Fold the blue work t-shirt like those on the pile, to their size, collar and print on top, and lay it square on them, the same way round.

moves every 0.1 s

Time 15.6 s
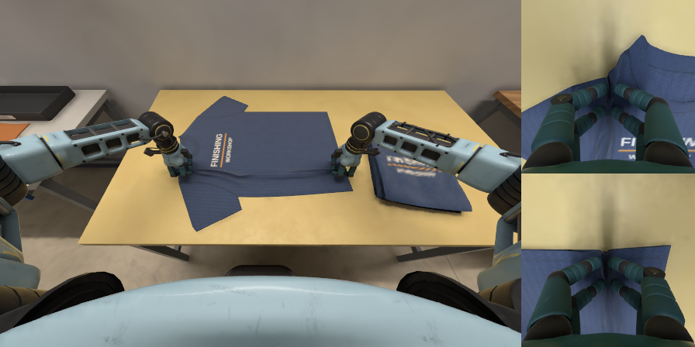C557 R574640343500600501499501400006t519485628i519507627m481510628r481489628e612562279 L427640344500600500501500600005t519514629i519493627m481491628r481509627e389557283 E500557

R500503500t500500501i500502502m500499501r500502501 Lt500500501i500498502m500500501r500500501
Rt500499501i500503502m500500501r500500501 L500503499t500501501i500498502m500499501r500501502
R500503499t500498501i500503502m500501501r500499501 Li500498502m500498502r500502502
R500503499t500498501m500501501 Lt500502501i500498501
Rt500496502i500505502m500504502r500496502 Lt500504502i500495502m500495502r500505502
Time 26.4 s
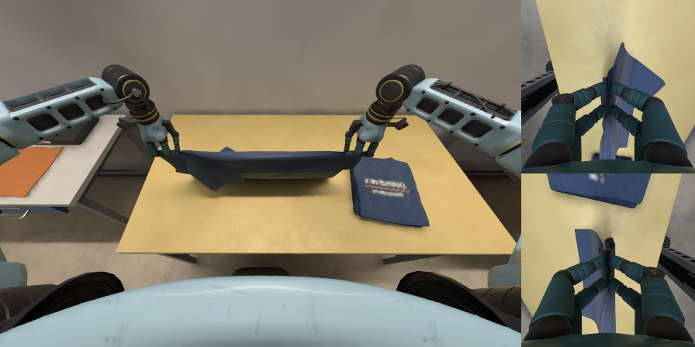C557 R575609341500600500499500400003t518491629i519509629m481508629r481490629e615554276 L427609342500600499501501600002t518510629i519492628m481492629r481508629e385549278 E500557

R500473499e499473502 L500473499e501473502
R500473499e499473502 L500473499e501473502
R500473499e499473502 L500473499e501473502
R500472499e499473502 L500472498e501472502
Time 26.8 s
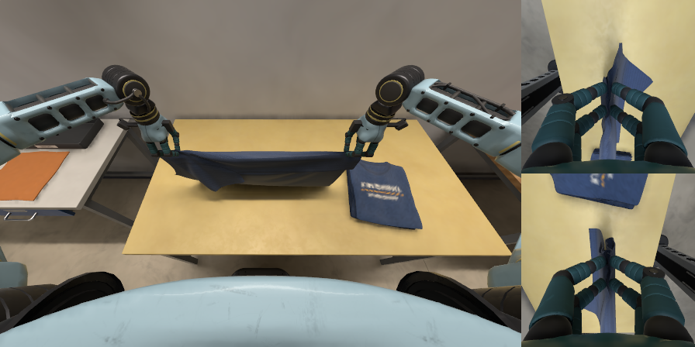C557 R575610341500600500499500400003t518491629i519509629m481508629r481490629e615554276 L427610342500600499501501600002t518510629i519492628m481492629r481508629e385549278 E500557

R500471498e499473502 L500471498e501472502
R500472498e499473502 L500472498e501472502
R500475498e499474502 L500475499e501474502
R501481499e498477502 L500480499e501477502
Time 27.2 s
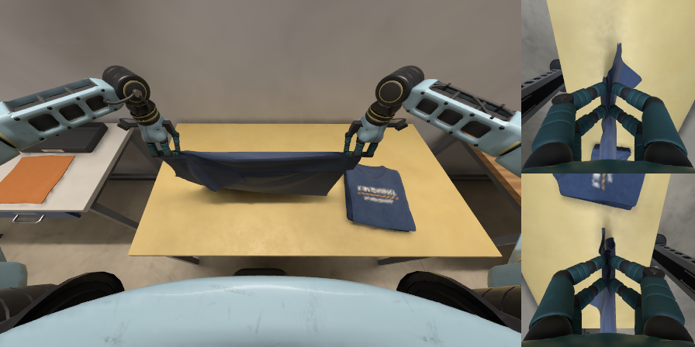C557 R575610341500600500499500400003t518491629i519509629m481508629r481490629e615554276 L427610342500600499501501600002t518510629i519492628m481492629r481508629e385549278 E500557

R501487499e498484502 L500486499e502484501
R500492499
hold
hold
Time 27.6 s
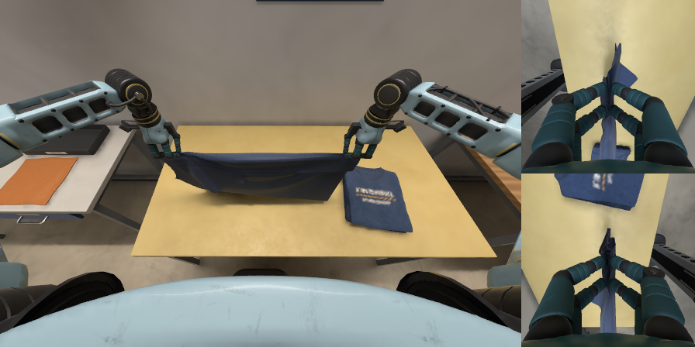C557 R575612341500600500499500400003t518491629i519509629m481508629r481490629e615553276 L427612342500600499501501600002t518510629i519492628m481492629r481508629e385548279 E500557

hold
hold
hold
hold
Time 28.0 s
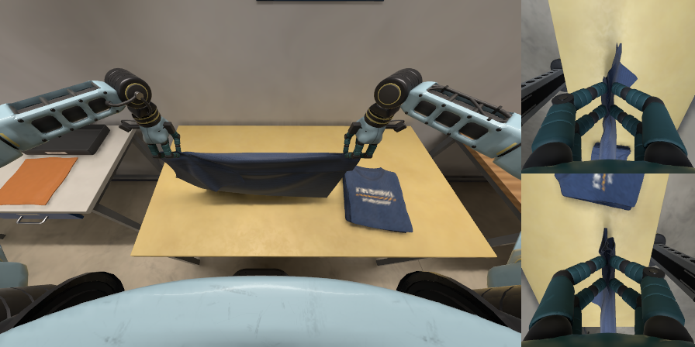C557 R575611341500600500499500400003t518491629i519509629m481508629r481490629e615553276 L427611342500600499501501600002t518510629i519492628m481492629r481508629e385548278 E500557

hold
R500496497 L499495497
R500491495 L499491495
R500486492 L500486492
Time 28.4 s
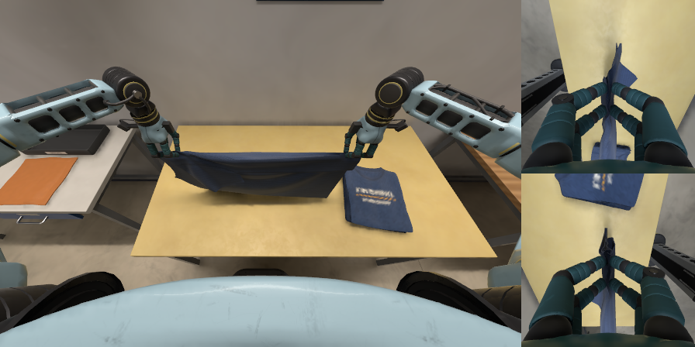C557 R575610341500600500499500400003t518491629i519509629m481508629r481490629e615553275 L427610342500600499501501600002t518510629i519492628m481492629r481508629e384548278 E500557

R501483490 L500483490
R501480488 L500480488
R500478487 L500478487
R500476485 L500476485
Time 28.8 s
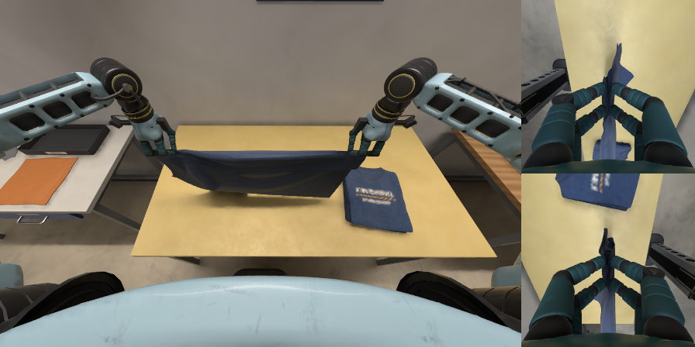C557 R575604337500600500499500400003t518490629i519509629m481508629r481490629e617552273 L427604338500600500501500600002t518510629i519492628m481492629r481508629e383546276 E500557

R500475484 L500474484
R500474482 L500474482
R500473480 L499473480
R500473478 L500473478
